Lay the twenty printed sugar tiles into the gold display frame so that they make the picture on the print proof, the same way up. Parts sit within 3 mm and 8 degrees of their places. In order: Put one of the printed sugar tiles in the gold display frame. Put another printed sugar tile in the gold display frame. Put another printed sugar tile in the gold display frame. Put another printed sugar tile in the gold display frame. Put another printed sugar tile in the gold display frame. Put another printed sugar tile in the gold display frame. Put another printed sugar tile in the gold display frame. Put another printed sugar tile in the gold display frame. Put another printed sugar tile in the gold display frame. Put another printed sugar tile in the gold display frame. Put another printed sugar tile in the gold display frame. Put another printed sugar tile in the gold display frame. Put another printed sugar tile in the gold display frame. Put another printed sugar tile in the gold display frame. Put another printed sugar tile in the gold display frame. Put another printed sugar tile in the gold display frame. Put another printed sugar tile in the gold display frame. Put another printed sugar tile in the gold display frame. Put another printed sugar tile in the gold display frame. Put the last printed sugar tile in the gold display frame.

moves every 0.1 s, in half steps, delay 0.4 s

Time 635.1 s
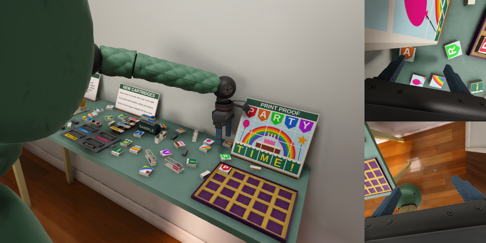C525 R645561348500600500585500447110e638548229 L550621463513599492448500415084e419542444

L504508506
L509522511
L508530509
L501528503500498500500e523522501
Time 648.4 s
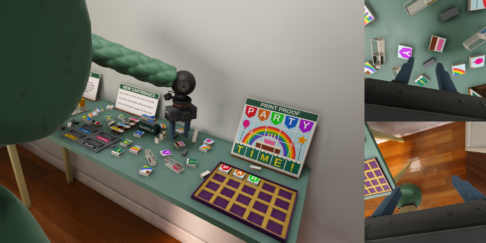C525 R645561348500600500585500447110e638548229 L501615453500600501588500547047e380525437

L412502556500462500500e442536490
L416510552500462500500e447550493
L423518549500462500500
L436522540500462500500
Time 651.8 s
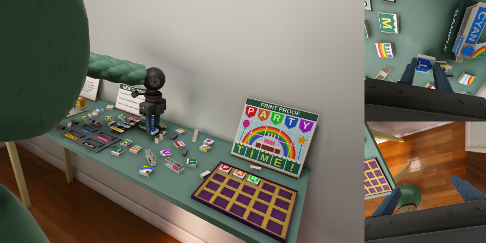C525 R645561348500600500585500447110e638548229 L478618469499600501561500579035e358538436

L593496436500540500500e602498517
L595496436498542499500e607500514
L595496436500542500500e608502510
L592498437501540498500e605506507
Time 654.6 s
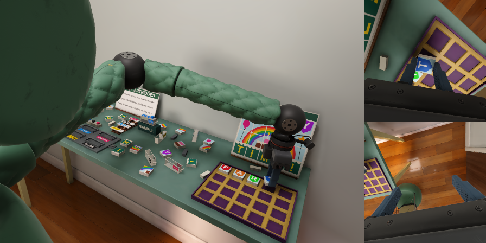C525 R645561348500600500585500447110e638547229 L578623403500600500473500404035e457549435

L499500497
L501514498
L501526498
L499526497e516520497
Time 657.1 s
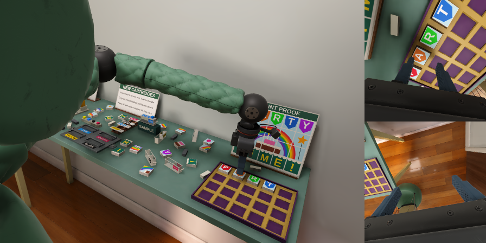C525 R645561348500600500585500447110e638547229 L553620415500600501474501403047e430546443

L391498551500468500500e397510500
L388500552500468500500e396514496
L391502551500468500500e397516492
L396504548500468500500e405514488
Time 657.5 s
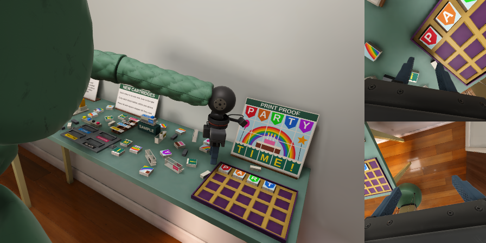C525 R645561348500600500585500447110e638548229 L531619426500600500496500400047e407545445

L405504545499468502500e416514487
L423502536499468502500e439512488
L441502525499470502500e459508491
L469500511500482500500e482506496
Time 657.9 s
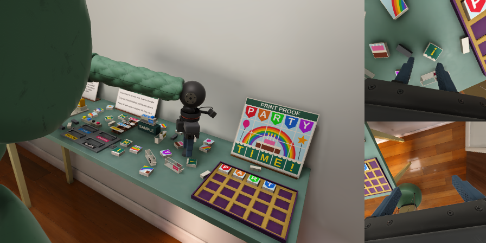C525 R645561348500600500585500447110e638548229 L509620436501600501519500402047e383547444

hold
L498498499
hold
L498502499
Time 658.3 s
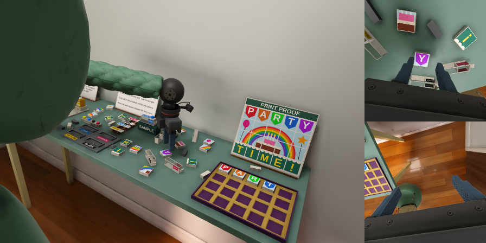C525 R645561348500600500585500447110e638548229 L493621444500600500540500408047e367548441

L498522499500498500500
L498544499
L497544501500498500500
L498528499500498500484
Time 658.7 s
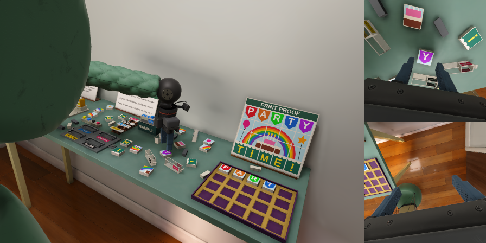C525 R645561348500600500585500447110e638548229 L492621444500600500543500410047e366549441

L498510499
hold
hold
hold
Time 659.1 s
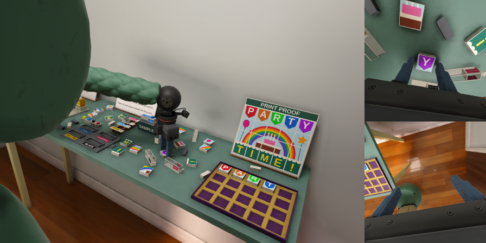C525 R645561348500600500585500447110e638548229 L492628444500600500544500410047e367552442

hold
L498496499500500500495
L496492499
L498484499
L498464499
L501448496e509478499
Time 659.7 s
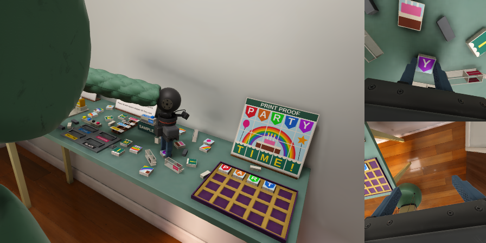C525 R645561348500600500585500447110e638548229 L492629444500600500544500410035e367553442

L521450488501496498500e528478503
L545466477500492500500e558480510
L569482464500488500500e581484516
L586488457500486500500e599488518
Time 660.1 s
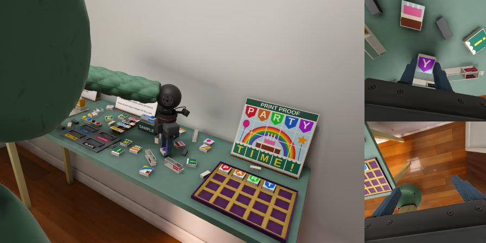C525 R645561348500600500585500447110e638548229 L492623444500600500544500410035e366550441

L591492452500486500500e606490516
L594494451500486500500e614490512
L594494451501486498500e611490507
L593494453501486498500e608494504
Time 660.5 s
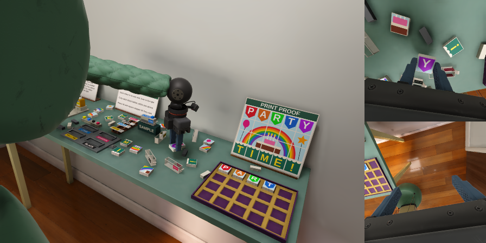C525 R645561348500600500585500447110e638548229 L502619439500600500550500413035e375546443

L596494451501484498500e614494499
L593494453501486498500e611498496
L593496453501486498500e610500492
L591498454500486500500e611504488
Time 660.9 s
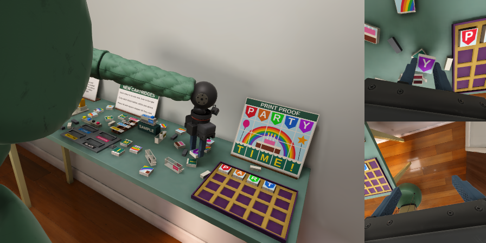C525 R645561348500600500585500447110e638548229 L522618429500600500559501419035e395543445

L594508451498486499500e614510485
L594518451499486497500e613518482
L593516453501486498500e611516477
L594508451501484498500e612514472
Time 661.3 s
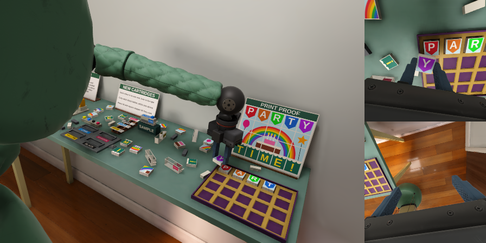C525 R645561348500600500585500447110e638548229 L542618420500600501567501425035e416541444

L591502452501486498500e607514468
L591502454501486498500e606518465
L588502457500486500500e603520462
L581502459500486500500e595520462
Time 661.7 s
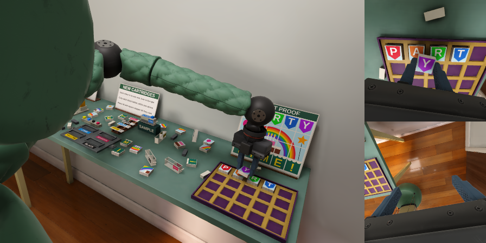C525 R645561348500600500585500447110e638548229 L562621410499600500574500433035e438541440

L564504466501486498500e576518466
L547500473501486498500e560512471
L523498487e537512483
hold
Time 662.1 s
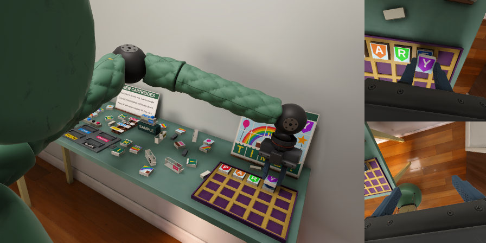C525 R645561348500600500585500447110e638547229 L581622401499600500581501441035e458542433

hold
hold
L498514499500498500500
L498528499
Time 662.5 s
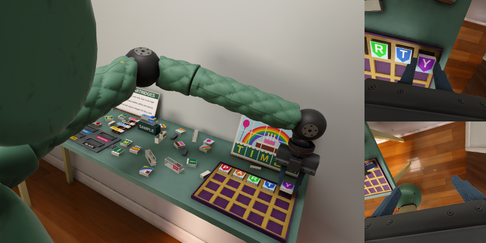C525 R645561348500600500585500447110e638547229 L589623396500600500585500447035e468543428

L498528499
L498514499500500500510
L496504499500500500504
hold
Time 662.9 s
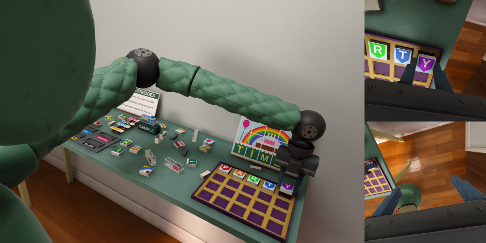C525 R645561348500600500585500447110e638547229 L589625396500600500585500448035e469544428

hold
hold
hold
hold
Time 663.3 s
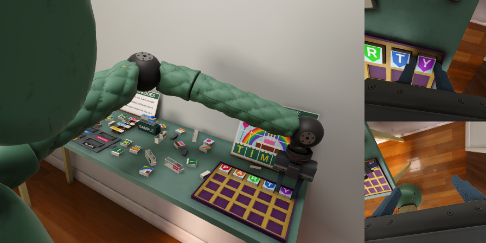C525 R645561348500600500585500447110e638547229 L589628396499600500585500448039e469546428

hold
L498470499
L495448503
L482448522501502498500e489484503
L465468543500504500508e470492513
L448478569e452500524
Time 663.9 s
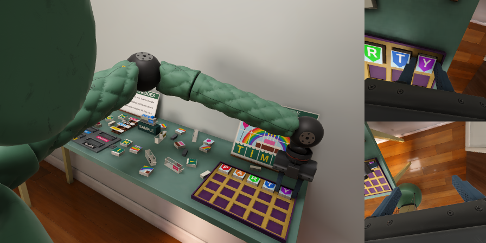C525 R645561348500600500585500447110e638547229 L589628396499600500585500448039e469546428

L437484584500502500500e441510531
L431484595500504500500e433510533
L432484593e434510529
L433484590500504500500e439508524
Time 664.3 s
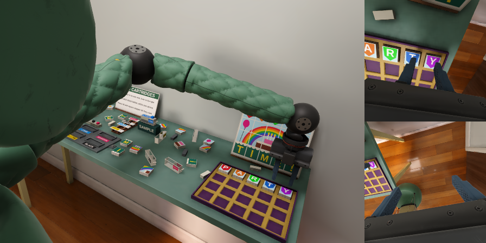C525 R645561348500600500585500447110e638547229 L585620402500600500584500446045e464542430

L433486590e442512523
L432488593500504500500e440516522
L431490595e439516520
L432492593500504500500e446514516
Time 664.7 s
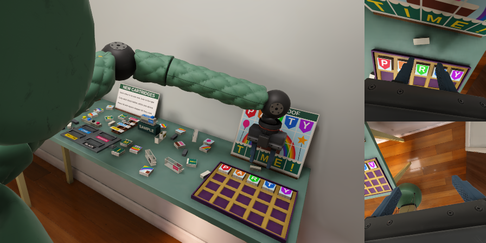C525 R645561348500600500585500447110e638547229 L572617421500600500583500444047e449542436

L432492593e447514514
L430498591502504501500e451520514
L433504590e454522512
L436516586500504500500e463526511
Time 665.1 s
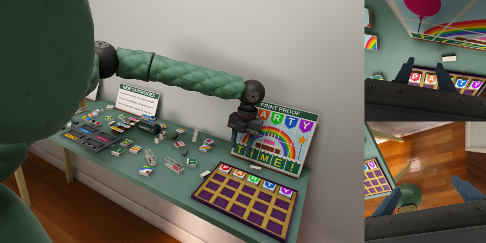C525 R645561348500600500585500447110e638548229 L558616440500600500582500442047e434543441

L443522578
L452522562500504500500
L464516545
L480506523502502501500
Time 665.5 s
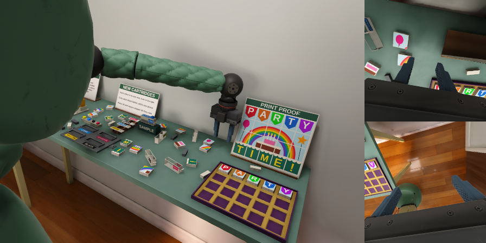C525 R645561348500600500585500447110e638548229 L545616459500600500580500440047e421544444

L492500506
hold
hold
L497522501500498500500
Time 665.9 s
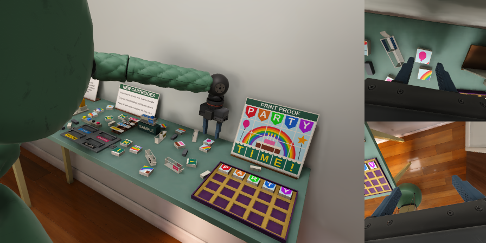C525 R645561348500600500585500447110e638548229 L536621471500600500579500439047e413549446

L497546501500496500500e518528504
L497548501e516528503
L498526499501498498484e518516502
L498508499e516512501
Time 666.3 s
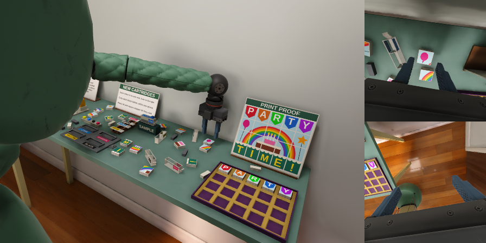C525 R645561348500600500585500447110e638548229 L536621471500600500579501438047e412549446

Le516510501
hold
hold
hold
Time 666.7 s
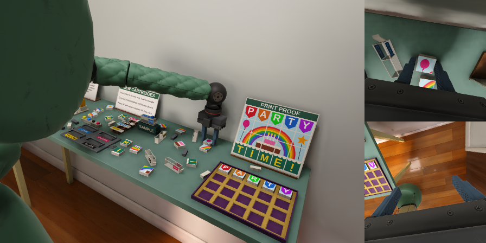C525 R645561348500600500585500447110e638548229 L536629471500600500580500440036e413552446

hold
L499492497
L499484497
L496464499
L497448495
L499448472
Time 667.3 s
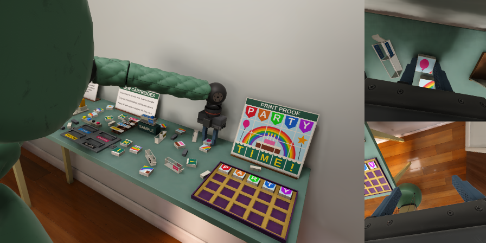C525 R645561348500600500585500447110e638548229 L536629471500600500580500440035e413552446

L500464441500498500500e508484496
L501478412500496500500e512482496
L504486392e512484496
L503492381497496501500e516492497
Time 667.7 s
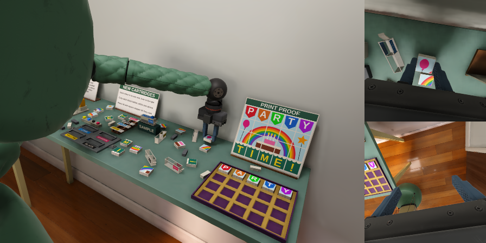C525 R645561348500600500585500447110e638548229 L536623471500600500580500440035e412550446

L503494381498496499500e520496498
L503498383498494499500e524494497
L503500383e528494497
L503502387499496502500e537496495
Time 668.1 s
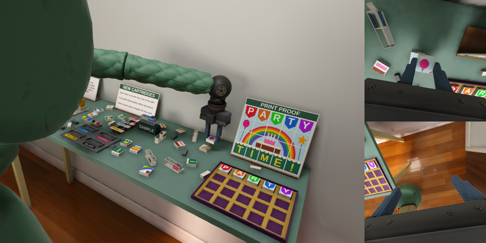C525 R645561348500600500585500447110e638548229 L537619455500600501581500442035e411545445

L504506398500496500500e537498495
L503514419498494499500
L501522439498496499500
L498518468
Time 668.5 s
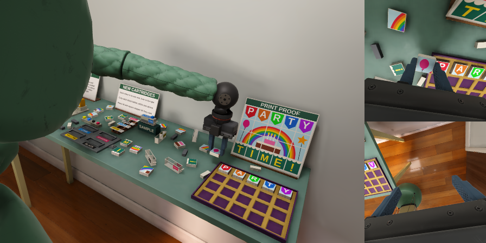C525 R645561348500600500585500447110e638547229 L538618431500600500583500444035e413541444

hold
hold
hold
L498514499
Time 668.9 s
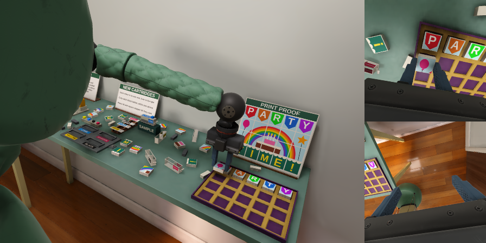C525 R645561348500600500585500447110e638548229 L539622414500600500585500447035e418541443

L498530499
L498530499
L498516499500500500510
L498504499500500500504
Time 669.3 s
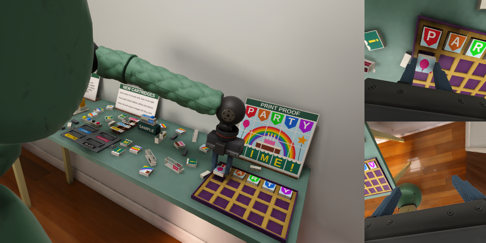C525 R645561348500600500585500447110e638548229 L539623412500600500585500447035e419541444

hold
hold
hold
hold
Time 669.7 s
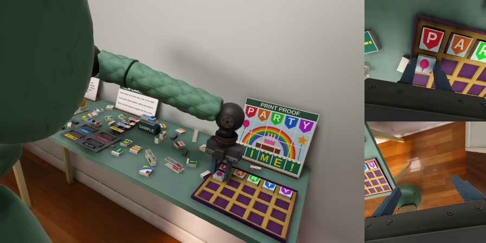C525 R645561348500600500585500447110e638548229 L539628412500600500585500447035e420544444

L498470499e508488496
L495448503e502478494
L484448524503496499500e484480497
L471472549500492500508
L459482579500490500500
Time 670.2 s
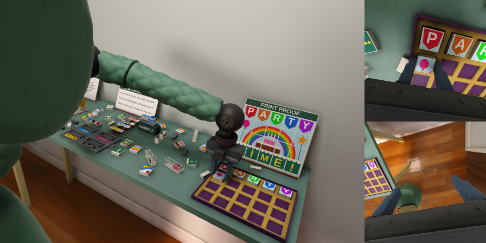C525 R645561348500600500585500447110e638548229 L539628412500600500585500447039e420544444

L452486594500490500500
L447486605500490500500e444510505
L445486604500490500500e449508502
L445486604500490500500e451512503
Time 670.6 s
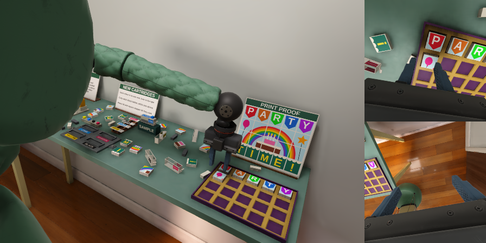C525 R645561348500600500585500447110e638548229 L536620417500600500586500449045e415540444

L445490604500490500500e457516503
L446494602502490501500e461516502
L446496602502490501500e466518501
L443496603500490500500e470516501
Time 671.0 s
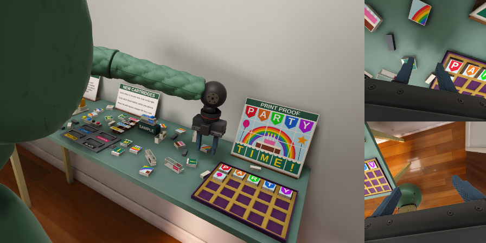C525 R645561348500600500585500447110e638548229 L527618437500600500589500455047e402541444

L441496603500488500500
L438496600503488499500
L436498599503490499500e477516501
L432500598500490500500
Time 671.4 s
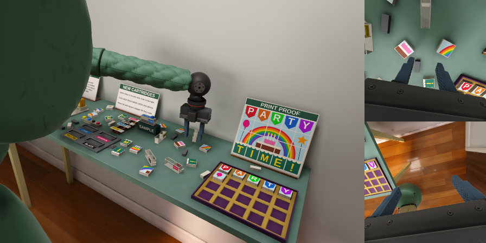C525 R645561348500600500585500447110e638548229 L516617459500600500592500462047e391543445

L431500595500490500500
L428510584502490501500e480524502
L430514574502490501500e481518500
L439516552502490501500e484514499
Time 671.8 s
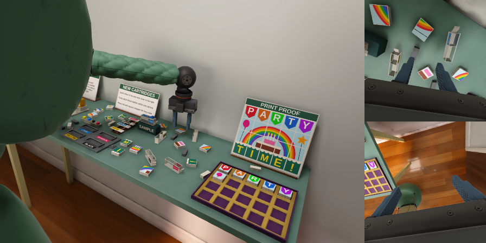C525 R645561348500600500585500447110e638548229 L504617480500600500595500469047e382546444

L449512534500490500500e489516501
L470504515e497510501
L488500504500496500500
hold
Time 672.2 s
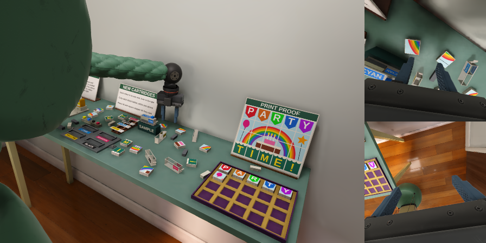C525 R645561348500600500585500447110e638548229 L489619499500600500597500477047e374549443

hold
L500522500500498500500
L501544498500496500500
L499546497
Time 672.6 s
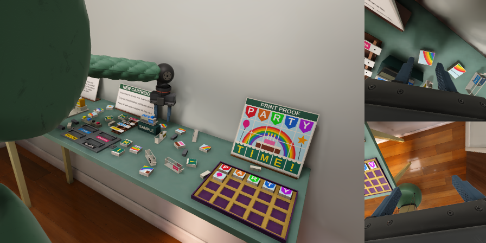C525 R645560348500600500585500447110e638548229 L484621502500600500598500481047e372550443

L498528499501498498484
L498510499
hold
hold
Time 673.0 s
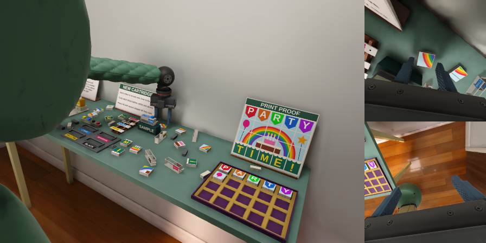C525 R645561348500600500585500447110e638548229 L484625502499600500598500482047e373552443

hold
L498496499500500500495
hold
L498492499
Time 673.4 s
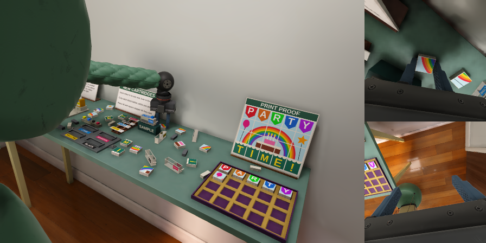C525 R645561348500600500585500447110e638548229 L484629502500600500599500483035e372554444

L498484499
L498464499e515486501
L499448496
L516444482
L535454465
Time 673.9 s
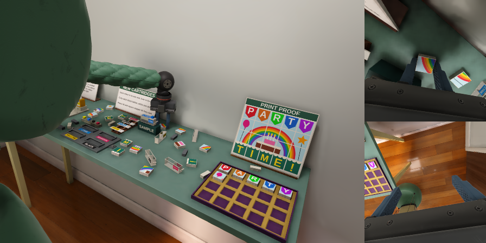C525 R645561348500600500585500447110e638548229 L484629502500600500599500483035e373554444

L553468442
L565478422500502500500e548486507
L570486409500514500500e553484507
L568492407500526500500e553490507
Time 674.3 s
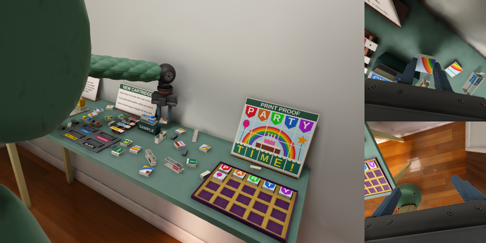C525 R645560348500600500585500447110e638548229 L488619498500600500599500483035e374549443

L566496402498536499500e552500509
L564496401498540499500e556498508
L561496402498540499500
L561498402500542500500
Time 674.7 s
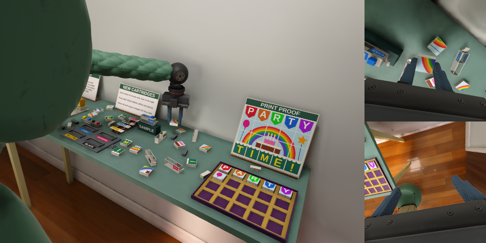C525 R645561348500600500585500447110e638548229 L500616484500600501597500477035e379546443

L561498402500542500500e563500506
L562500400500542500500e566498505
L560498402499540497500e568500503
L560502400498542499500e573506503
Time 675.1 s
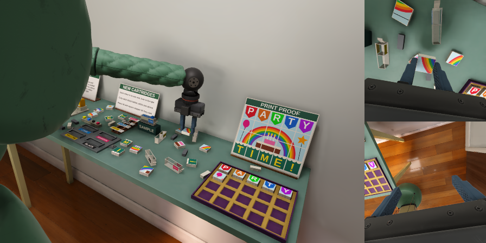C525 R645561348500600500585500447110e638548229 L513615464500600500588500452035e388544444

L558502401500542500500e575506501
L560504400500542500500e582506500
L558504401501540498500e581508497
L557510403498540499500e583512496
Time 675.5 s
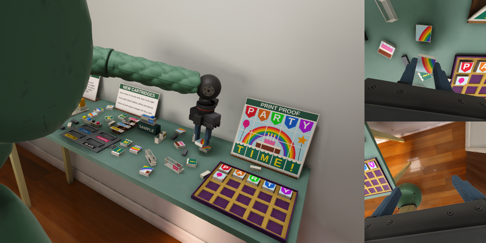C525 R645561348500600500585500447110e638548229 L526616444500600500570500428035e399543445

L554518406498540499500e584516494
L548522417500540500500e582522493
L538520435501542498500e565522494
L528512452501544498500
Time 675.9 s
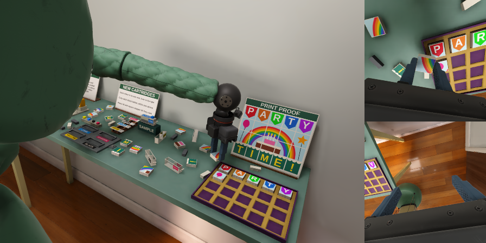C525 R645561348500600500585500447110e638548229 L539617423500600501545501411035e413542444

L513506473498562499500
L502502488498580499500e518526502
L498498499500590500500e510522503
L498496499501586498500
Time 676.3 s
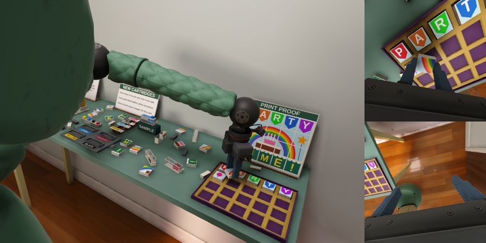C525 R645561348500600500585500447110e638548229 L549622408500600501518501402035e428544443

L498496499500558500500
L496498499500522500500
L498496499
hold
